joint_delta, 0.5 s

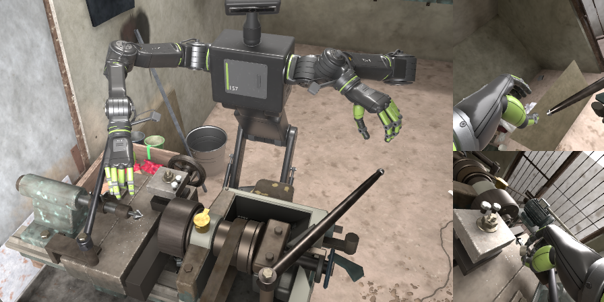R joints 114 31 -115 70 -76 31 -171, 695 -138 1142, 30 12 -95, 83 46 32, 6, tips 15 36 124, 20 71 126, 5 42 112, -12 92 122, -27 91 109. L joints 139 65 -108 110 51 -116 82, 442 468 1274, 18 38 -91, -40 -81 -42, 47, tips 15 -16 124, 21 -77 125, 3 -78 125, -12 -79 122, -27 -80 109. Torso joints 439. Camera 1326 412 1940, -70 -29 -66, -35 94 -4

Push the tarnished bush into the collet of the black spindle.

R449401555307605582556494t503515495i500486497m500499500r500500500l500501499 L500500501500500499500501t500500500i501500500m500500500r500500500l500500500
